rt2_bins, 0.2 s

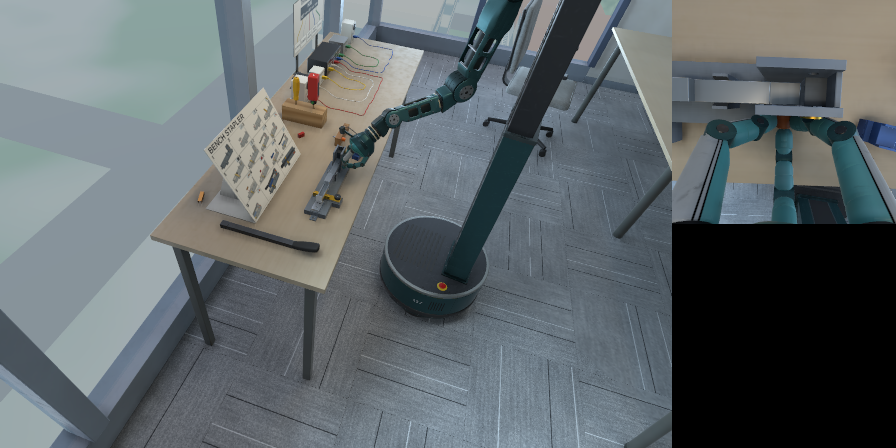R 427 286 55, 40 7 -91, -30 -93 -20, 9, tips 0 -17 153, 13 8 152, -5 3 148. Base. Camera -8 1458 1024, 25 -64 -72, -90 -43 7

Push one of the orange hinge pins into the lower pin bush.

0 128 128 128 128 128 128 237 128 125 129 131 130 129 126 128 128 128 128 128
